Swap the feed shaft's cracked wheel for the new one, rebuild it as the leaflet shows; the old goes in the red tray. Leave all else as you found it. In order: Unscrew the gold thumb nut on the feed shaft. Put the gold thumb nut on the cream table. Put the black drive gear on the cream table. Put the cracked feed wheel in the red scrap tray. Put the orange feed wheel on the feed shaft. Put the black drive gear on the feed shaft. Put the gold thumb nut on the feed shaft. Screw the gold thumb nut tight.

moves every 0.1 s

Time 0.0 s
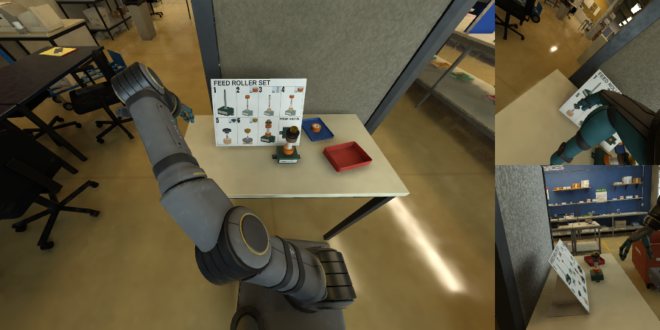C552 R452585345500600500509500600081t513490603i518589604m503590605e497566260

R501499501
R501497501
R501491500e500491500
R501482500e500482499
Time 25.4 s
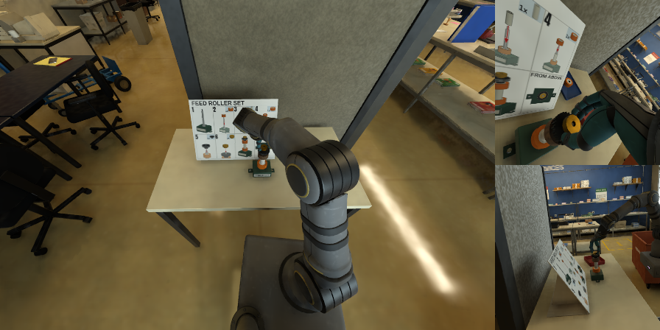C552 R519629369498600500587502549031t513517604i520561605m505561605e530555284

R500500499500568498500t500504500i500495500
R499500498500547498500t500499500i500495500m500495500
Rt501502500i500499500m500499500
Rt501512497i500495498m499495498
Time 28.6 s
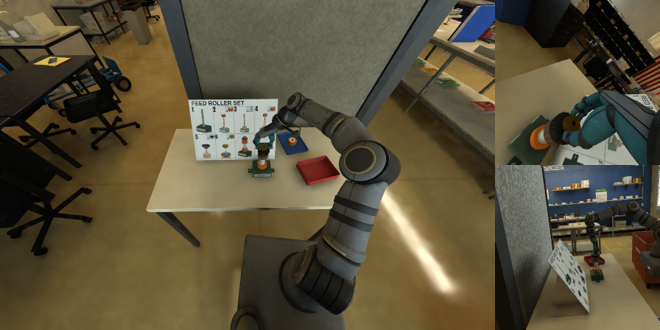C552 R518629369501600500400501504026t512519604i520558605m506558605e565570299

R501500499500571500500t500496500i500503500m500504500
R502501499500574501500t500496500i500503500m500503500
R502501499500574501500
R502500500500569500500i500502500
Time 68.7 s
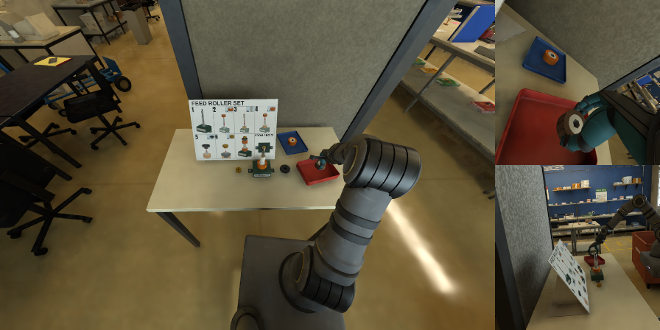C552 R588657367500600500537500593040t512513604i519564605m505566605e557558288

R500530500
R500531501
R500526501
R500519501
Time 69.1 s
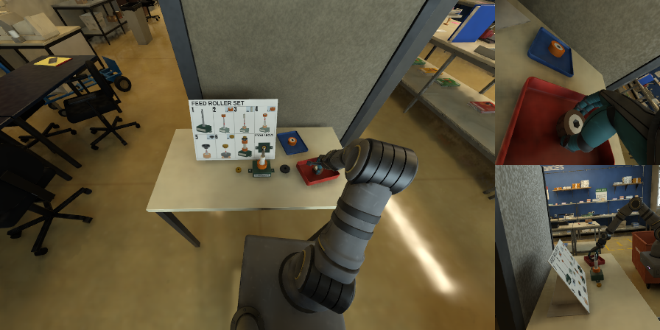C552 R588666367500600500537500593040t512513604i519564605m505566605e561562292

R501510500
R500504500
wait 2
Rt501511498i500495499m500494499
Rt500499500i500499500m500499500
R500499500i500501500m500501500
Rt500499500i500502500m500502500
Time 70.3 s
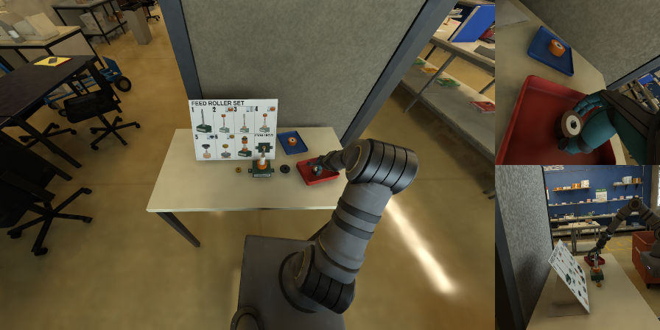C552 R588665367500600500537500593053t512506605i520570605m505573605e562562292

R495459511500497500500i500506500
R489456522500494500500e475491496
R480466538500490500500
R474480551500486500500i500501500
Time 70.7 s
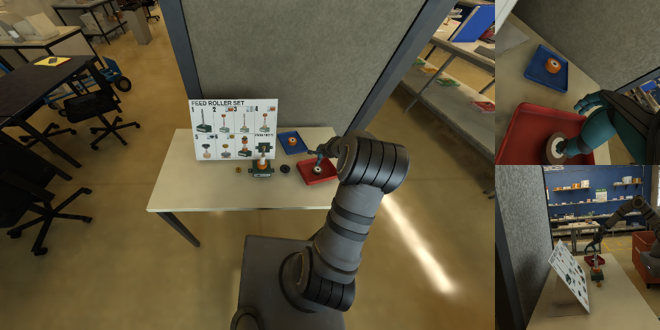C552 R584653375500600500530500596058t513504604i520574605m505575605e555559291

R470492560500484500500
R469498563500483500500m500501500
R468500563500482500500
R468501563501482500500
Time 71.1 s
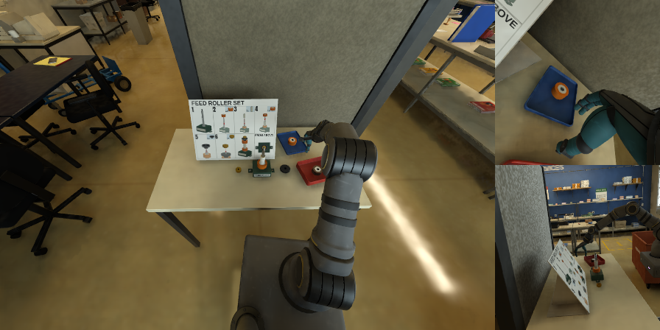C552 R574651395500600499511501599059t513504604i520575605m505575605e554568301

R469502562501483500500
R472504557501485500500
R479511542501489500500
R487517526501493500500
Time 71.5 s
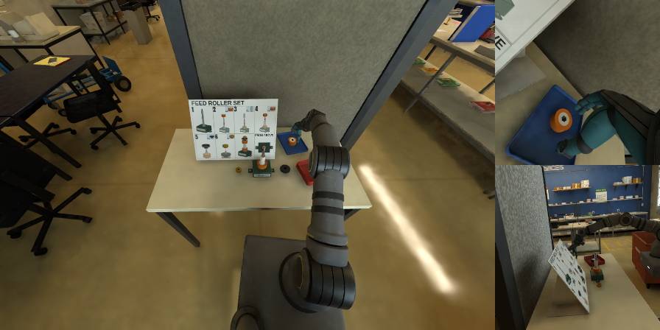C552 R565653412501600499495501600059t513504604i520575605m505576605e554585312

R494515512
hold
hold
hold
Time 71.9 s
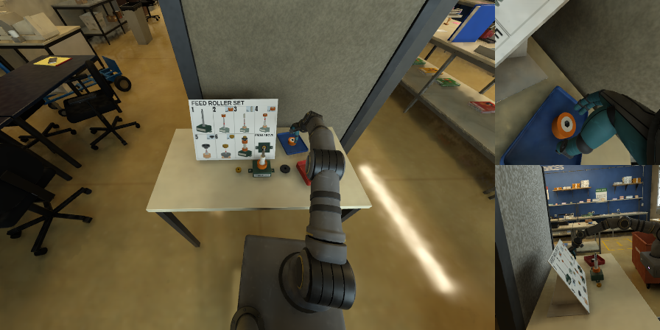C552 R564657414500600500493500600059t513504604i520575605m505576605e554591314

hold
R501500500
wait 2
R502506507
R504513513
R504521514
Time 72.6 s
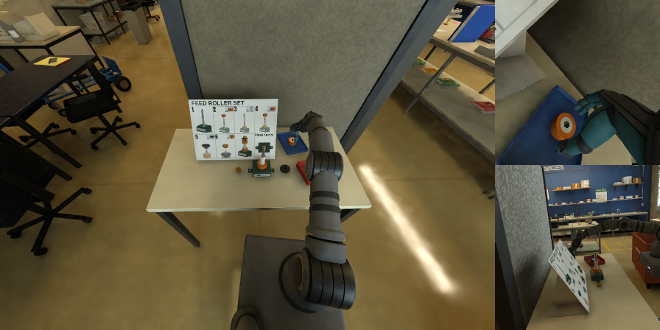C552 R565657416500600500493500600059t513504604i520575605m505576605e554595315

R503524511t500502500i500498500m500497500
R501523506t500506500
R501520503501499500500t500503500m500498500
R501514501t500507500i500493500m500494500
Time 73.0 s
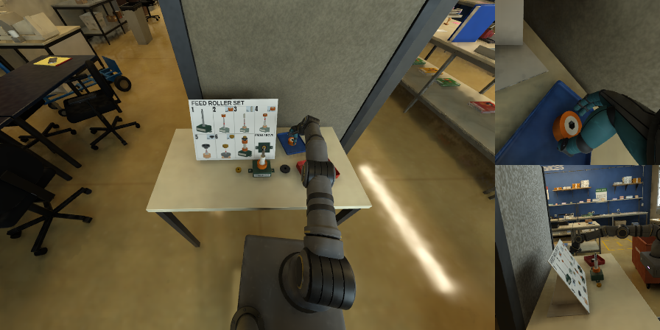C552 R565666419500600499493501600053t513507604i520573605m505573605e555607317

R501508500i500489500m500490500
Ri500495500m500495500
Rt500499500i500495500m500495500
Rt500504500i500498500m500499500
Rt501512499i500494499m500495499
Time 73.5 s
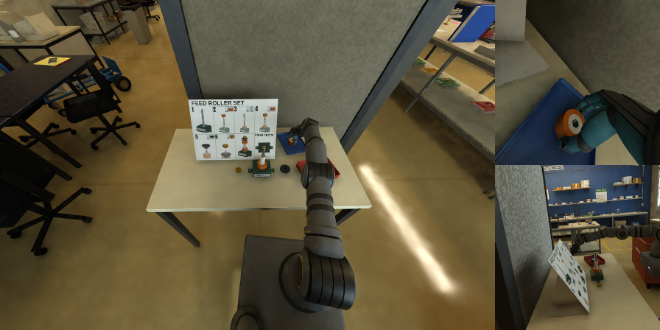C552 R566668419500600500492500600042t513511605i520565605m505565605e556608317

Rt501520497i499492499m500492498
R500500500t501520496i499491498m500492497
Rt501521495i499488498m500489497
Rt501521496
hold
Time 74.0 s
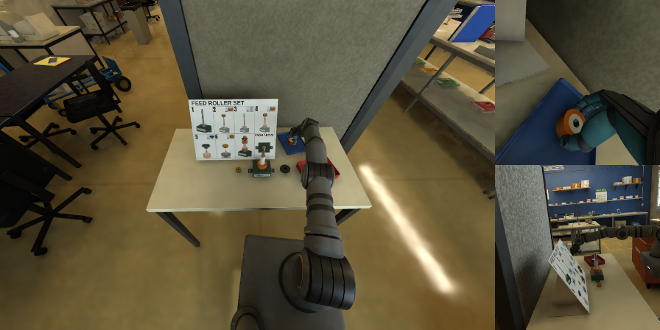C552 R566668419500600500492500600039t513513604i521564605m505564605e555608317

Rt501517497i499490499m500491498
R500493499t501515498i499492499m500493499
R500480498500499501500
R498464495500498500500
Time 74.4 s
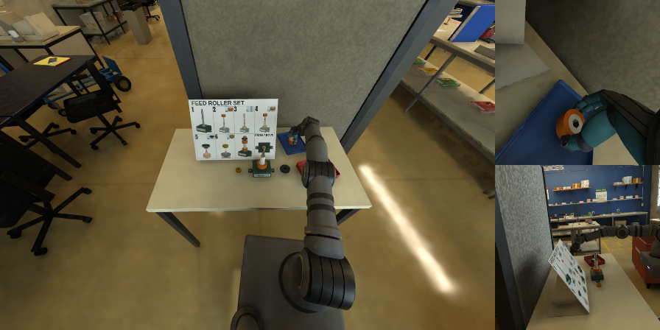C552 R565665419500600500492500600039t513513605i521564605m506564605e555606317

R496451488500496500500
R492445479500495500500
R487444469500494500500t502516497m500492498
R483448461500494500500t502518496i498491498m500491497
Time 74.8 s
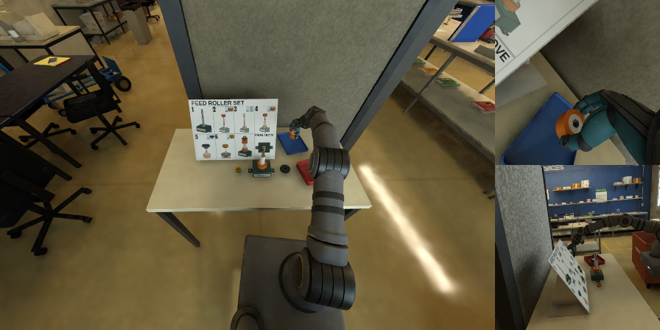C552 R563648412500600501486499599039t513513605i521564605m506564605e555587313

R481451455499494500500t502521496i498489498m499490497
R480454452499494500500
R480456451499494500500
R477458451499493501500
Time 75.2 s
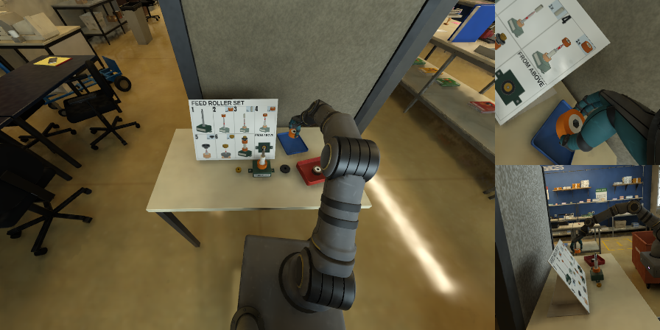C552 R557635399500600501480499598039t513513605i520564605m505564605e552566299

R473461452499493501500
R466467454499493501500
R457474457499493500500
R449483461499493500500
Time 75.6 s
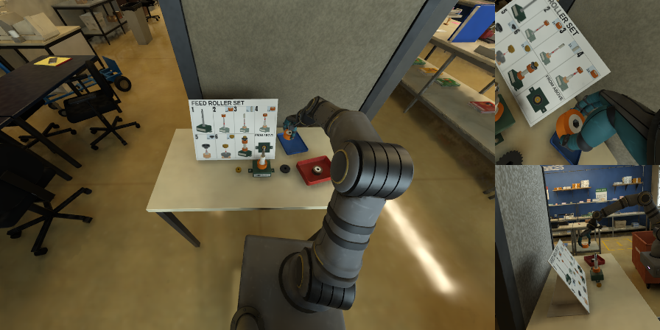C552 R545623382500600501472499596039t513513605i520564605m505564605e549554285

R444492465499493500500
R442498469499493500500
R443501472499494500500
R451504477499495500500
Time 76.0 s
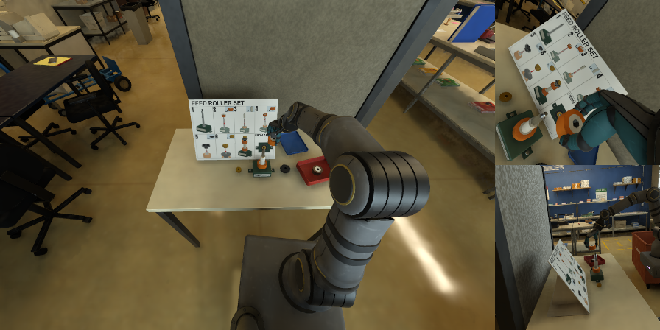C552 R526622372500600500465500594039t513513605i520564605m505564605e544550275

R464508484
R479510491500498501500
hold
R498504499500499501500
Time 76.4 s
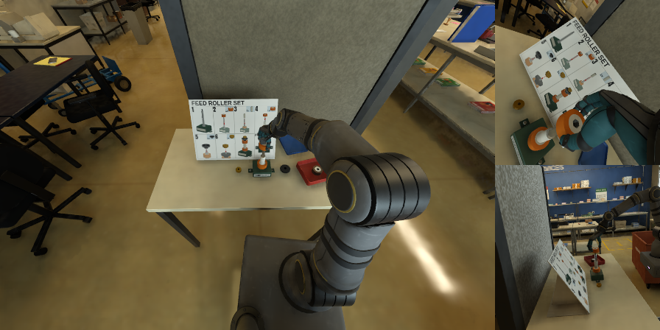C552 R519624369500600500463500593039t513513605i520564605m505564605e542549273

R500501500
R501500500
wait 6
R501499501
hold
hold
hold
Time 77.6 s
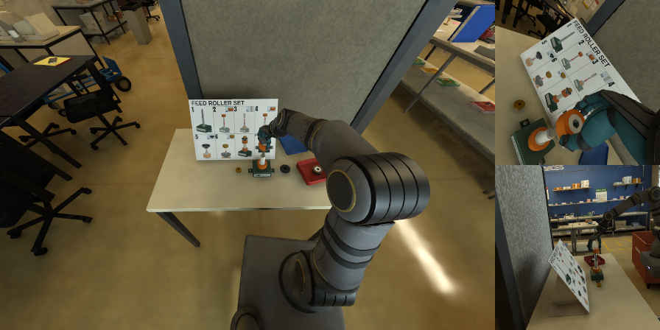C552 R519624369499600500462500593039t513513605i520564605m505564605e542549274

R501500500
R501501500
R500502500500499499500
R500503500t501521495m501490497
R500503500
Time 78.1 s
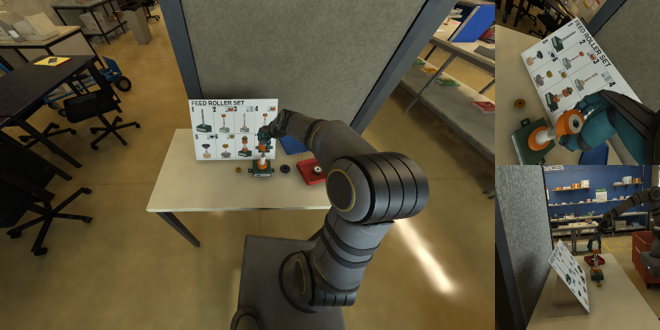C552 R519625369500600500462500592039t513513604i520564605m505564605e542549274

R501504500
R501504500
R501505500
R500505500t500515498i499492499m500493499
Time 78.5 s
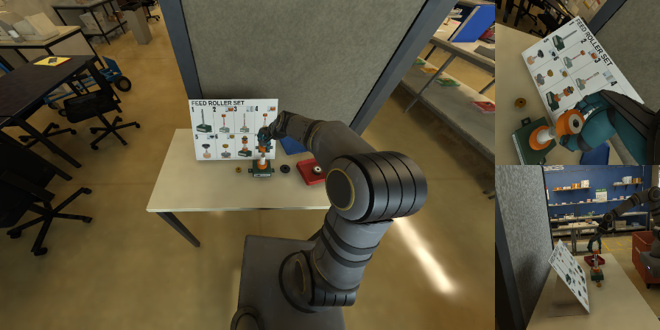C552 R519627369500600500462500592039t513513604i520564605m506564605e542549274

R500506500
R501506500
R501506500m500493498
R501506500
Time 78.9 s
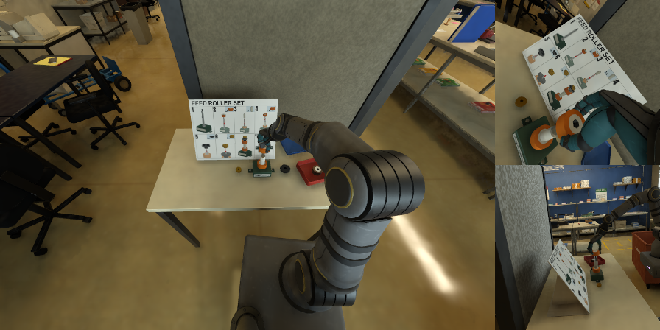C552 R519629369500600500462500592039t512512605i520564605m506564605e542550275

R500506500
R500506500
R501505500
Rt502516497m500492498
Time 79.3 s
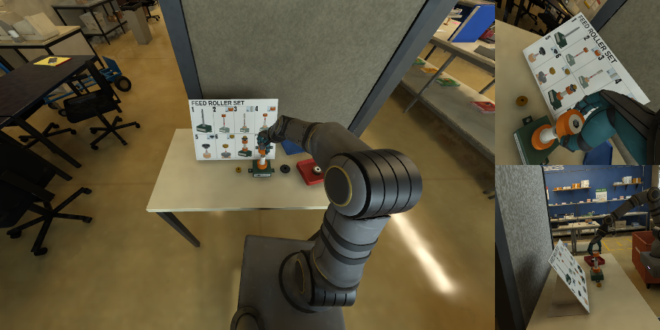C552 R519631369500600500462500592039t512513605i520564605m506564605e543550276

hold
hold
R501507500
R501515500
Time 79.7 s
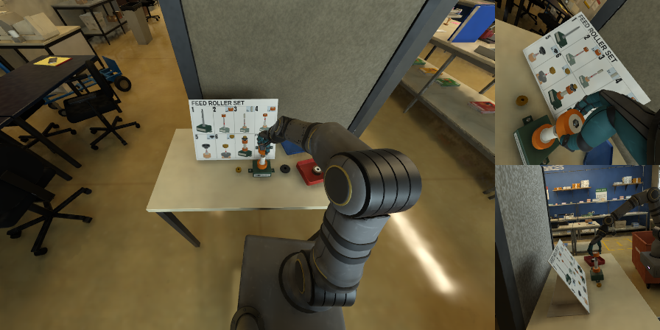C552 R519632369500600500462500592039t513513604i520564605m506564605e543550276

R501520500
R501521500t501517497i498490498
R501517500
R501513500
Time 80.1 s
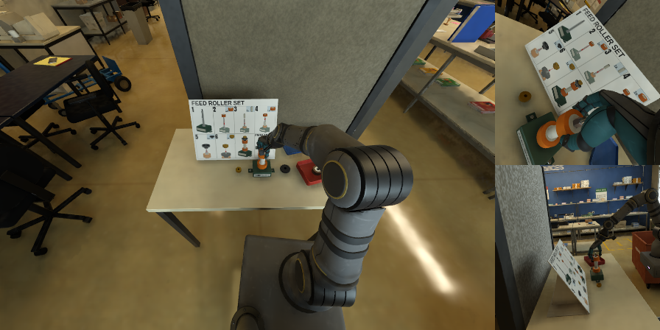C552 R519638369500600500462500592039t513513604i520564605m506564605e543551279

R501508500
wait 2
Rt502519496m500491498
Rt502521495i499489498m500490497
hold
Rt500511499i499494499m500495499
R501500500t499500500i499500500m500500501
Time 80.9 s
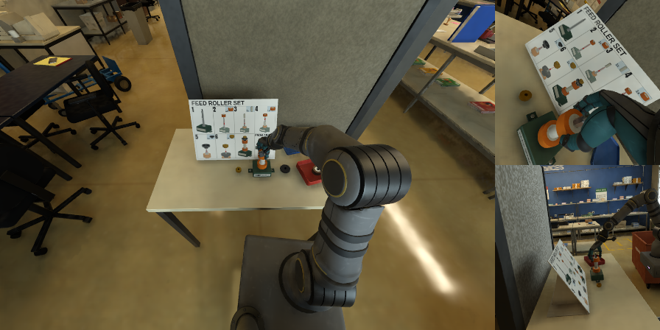C552 R519639369500600500462500592041t513512604i520565605m506565606e543552280

Rt500499500i500501500m500501500
R501499500t500498500i500502500m500502500
Rt500498500i500502500m500502500
R500498500t500497500i500502500m500503500
R500491500t500493500i500509500m500508500
R500480500i500508500
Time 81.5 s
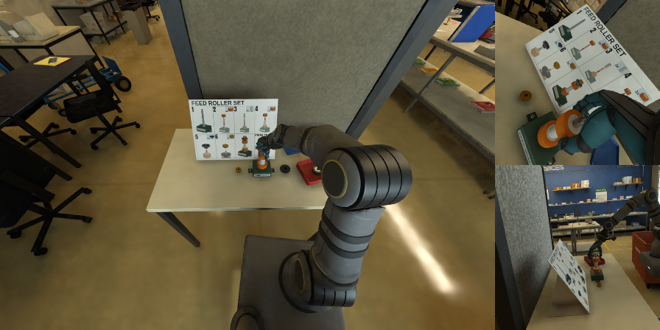C552 R519638369500600500462500592052t513507604i520571606m506571606e543551279

R501469500i500506500
R501462500i500501500
R506461500500501500500i500501500m500501500
R514463500500502500500
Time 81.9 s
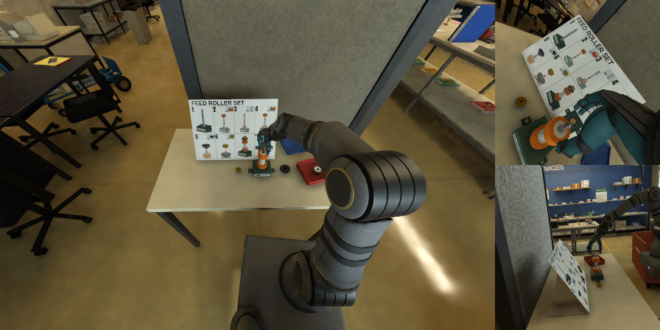C552 R519626369500600500462500593059t513504604i520575605m506575605e543550275

R529473498500505500500t499499500m500502500
R546487497500508500500i500501500
R557502496499509500500t500498500i500502500m500502500
R561513496500510501500
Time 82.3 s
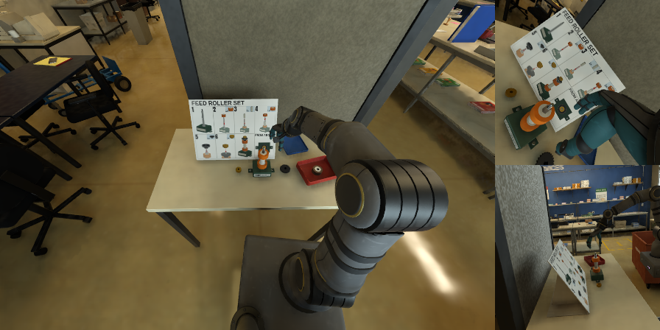C552 R533622368500600500470500595062t513502604i520576605m506576605e544548271

R555523496500509500500m500501500
R546531496500508500500t500499500
R533537497
R521541498500503500500
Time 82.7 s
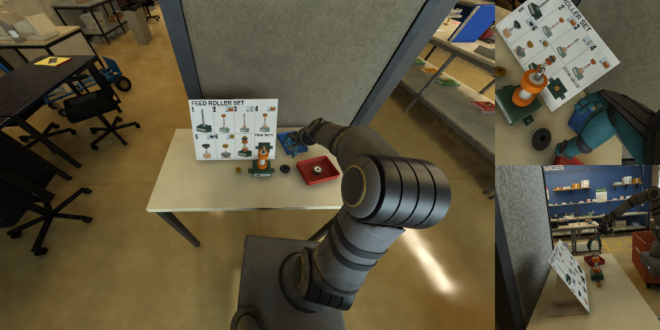C552 R547632367500600500477500597063t513501604i520577605m506577605e547549272

R511542499500502500500
R505541499
R502540500
R501539500
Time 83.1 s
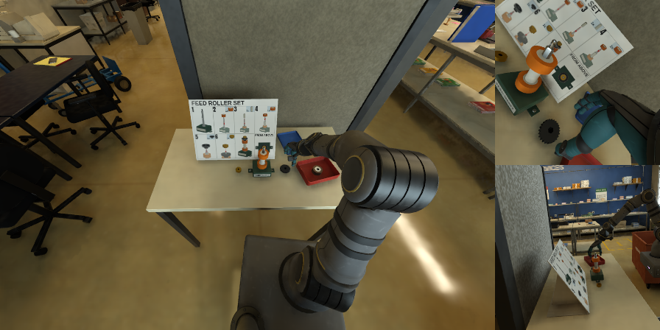C552 R549646367500600500479500598063t513501604i520577605m506577605e550551279

R501537500
R501532500
R501524500
R500514500
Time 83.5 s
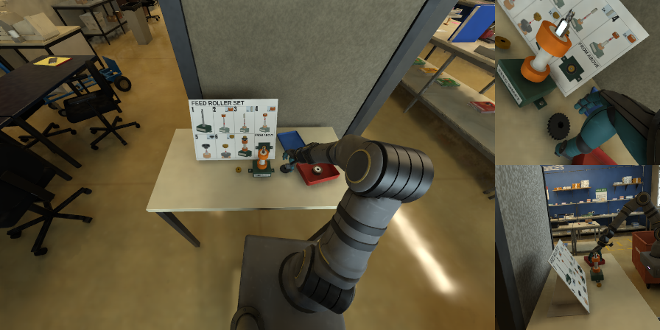C552 R549656366500600500479500598063t513501604i520577605m506577605e556555284

hold
hold
hold
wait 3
R500507505
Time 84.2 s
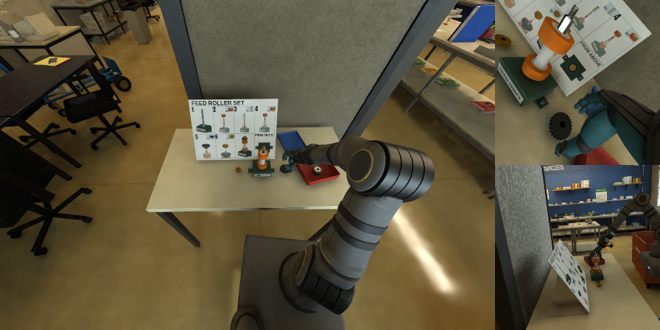C552 R549657366500600500479500598063t513501604i520577605m506577605e557556285

R499515509
R499522510
R499523508t500503500i500498500m500498500
R499522504t500504500i500499500
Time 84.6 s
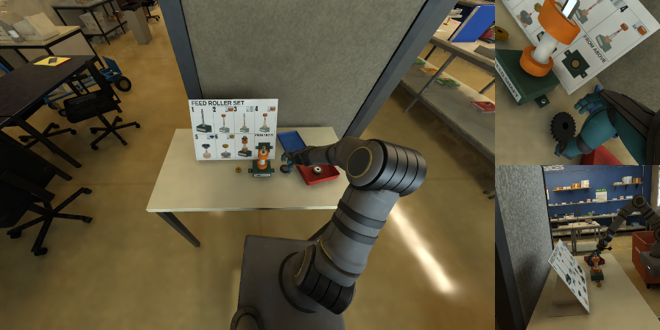C552 R549663369500600500479500598063t513501604i520577605m506577605e561560289

R500518502t500510500i499496500m499495499
R500513501t500504500i500496500m500496500
Rt500505500i500491500m500491500
Rt500504500i500494500m500495500
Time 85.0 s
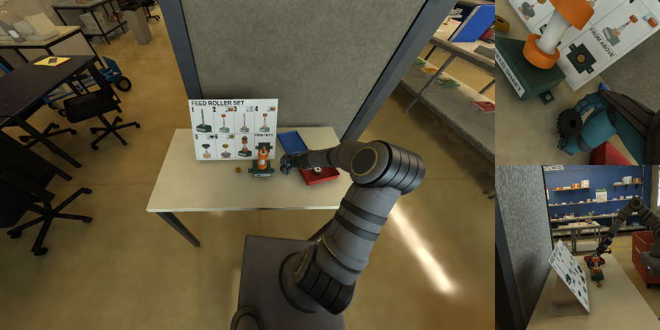C552 R549668369500600500479500598051t513508604i520572605m506571605e565563292

Rm500495500
Rt500501500i500499500m500499500
Rt500508499i500496499m500496499
Rt501517498i499492499m500492498
Rt501521497i499490499m500490498
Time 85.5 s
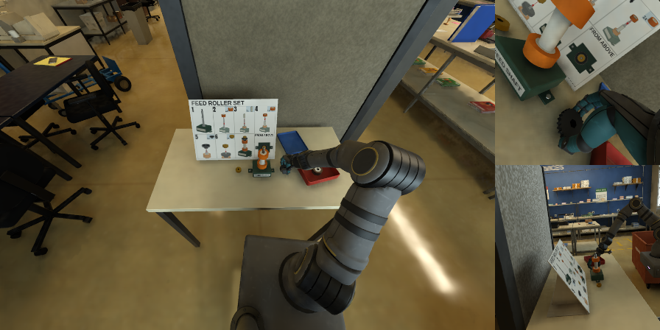C552 R549668370500600500479500598046t513510604i520568605m505568605e566564292

hold
Rt501521496i499488499m500488498
hold
hold
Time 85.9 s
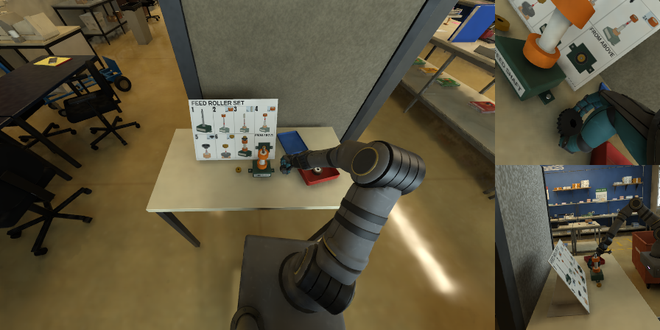C552 R549668370500600500479500598044t513511604i520568605m506567605e566564292

R501488500
R501475500
R500458500e457474483
R500446500e452472477
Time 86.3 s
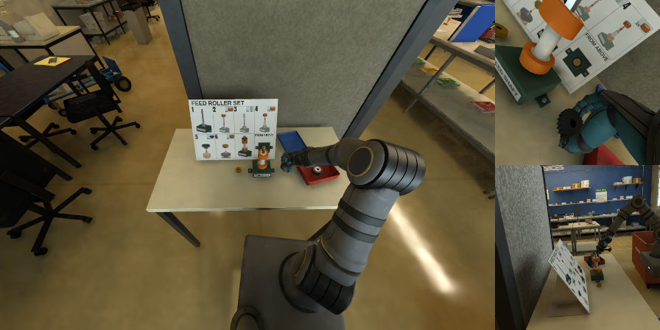C552 R549662369500600500479500598044t512510604i520567605m506567605e560559289

R499437501e456474471
R500434500
R499435500
R496436499
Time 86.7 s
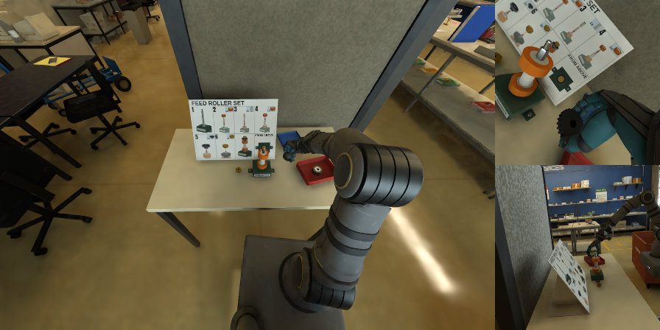C552 R548642370500600501479499598044t512510604i520567605m506567605e548552280

R484441500t503522496
R471449500
R457463500
R447477499
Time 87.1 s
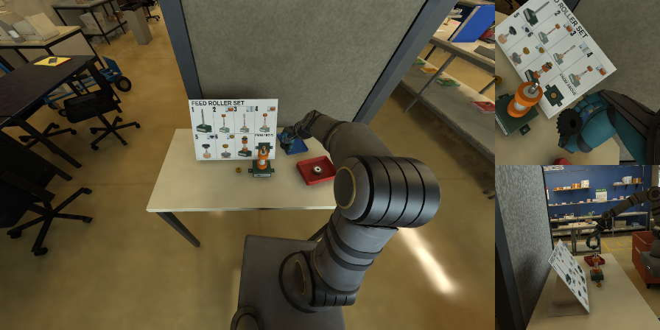C552 R541624369500600500479500598044t514510604i520567605m506567605e544549272

R442488499
R444495499
R456502500
R471508500
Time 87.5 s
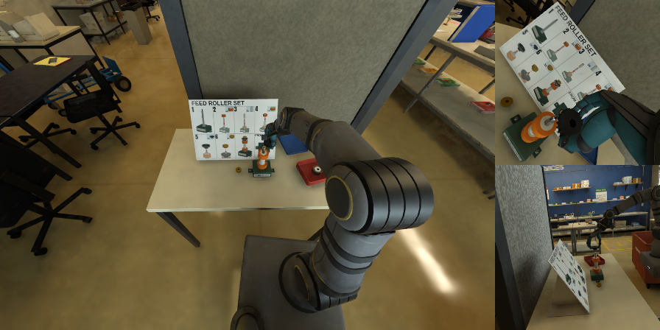C552 R523622369500600500479500598044t514510604i520567605m506567605e540548271

R486508500
R495505500
hold
hold
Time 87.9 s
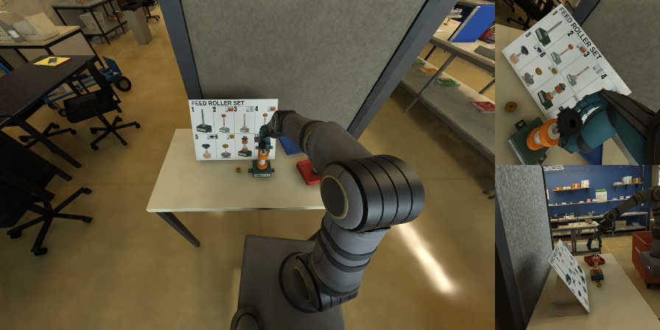C552 R519624369500600500479500598044t514510604i520567605m506567605e539549272

Rt500522496m499490497
hold
hold
R500501500500499500500
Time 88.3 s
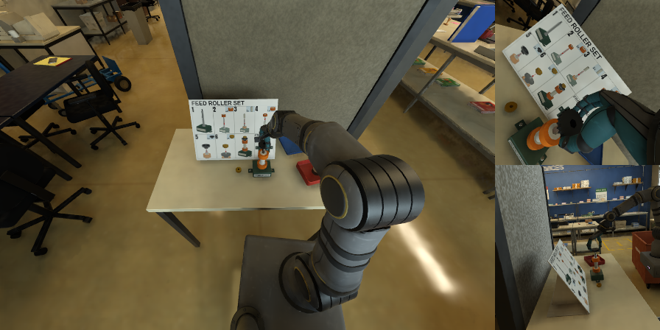C552 R519624369500600500479500598044t513510604i520567605m505567605e539549272

R500502500500498500500
R500503500
R501504501
R501504500
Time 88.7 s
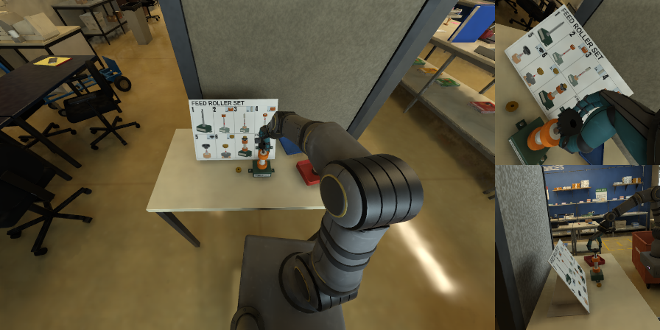C552 R519625369500600500477500597044t512510604i520567605m505567605e539549272

R501505500
R501506500
R501507500
R501507500
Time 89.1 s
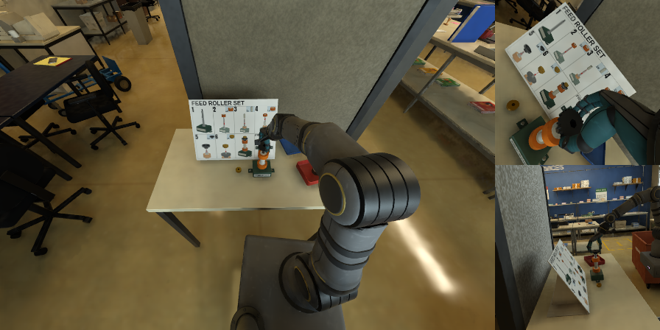C552 R519627369500600500477500597044t512510604i520567605m505567605e539549273

R501507500
R501507500
R501507501
R501507501
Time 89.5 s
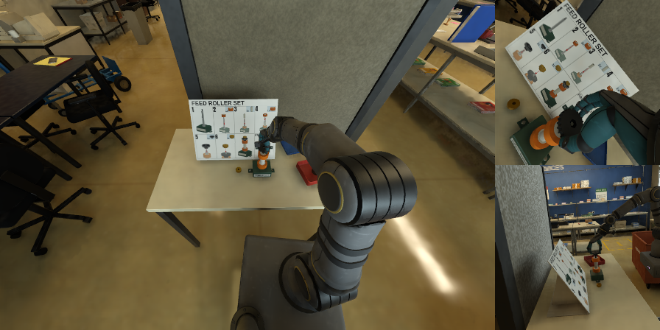C552 R519629369500600500477500597044t513510604i520567605m505567605e539549274

R501507500
R501507500
R501507500
R501508500
